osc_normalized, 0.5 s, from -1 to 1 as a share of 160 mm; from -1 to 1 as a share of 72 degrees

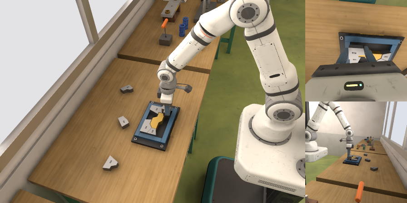R 493 6 894, 0 0 -100, -14 99 0, 50. Camera 286 664 1720, 26 -61 -75, -94 -32 -7

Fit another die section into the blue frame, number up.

[-0.013, 0.012, -0.011, -0.001, 0.000, -0.002, 0.27]
